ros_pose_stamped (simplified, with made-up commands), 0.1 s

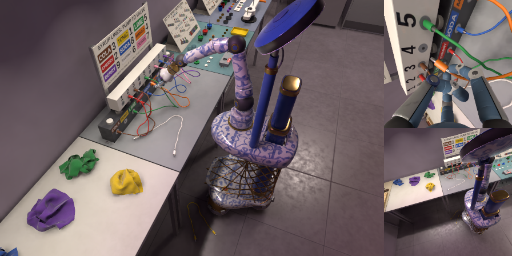R 605 46 1054, 64 17 -75, -77 19 -61, 17, tips 0 27 100, 10 5 146, -10 3 146. Base. Camera -143 1226 2169, 27 -62 -74, -92 -39 -1
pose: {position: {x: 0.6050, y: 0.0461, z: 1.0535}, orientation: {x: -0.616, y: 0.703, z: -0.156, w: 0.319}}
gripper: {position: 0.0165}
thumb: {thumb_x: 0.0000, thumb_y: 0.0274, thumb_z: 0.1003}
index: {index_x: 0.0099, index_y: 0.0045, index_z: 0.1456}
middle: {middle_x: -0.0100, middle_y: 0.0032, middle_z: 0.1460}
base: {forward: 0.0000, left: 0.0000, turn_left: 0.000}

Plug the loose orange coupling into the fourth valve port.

pose: {position: {x: 0.6343, y: 0.0587, z: 1.0492}, orientation: {x: -0.636, y: 0.689, z: -0.133, w: 0.322}}
gripper: {position: 0.0015}
thumb: {thumb_x: 0.0000, thumb_y: 0.0273, thumb_z: 0.1004}
index: {index_x: 0.0009, index_y: 0.0029, index_z: 0.1411}
middle: {middle_x: -0.0003, middle_y: 0.0011, middle_z: 0.1414}
base: {forward: 0.0002, left: 0.0000, turn_left: 0.000}
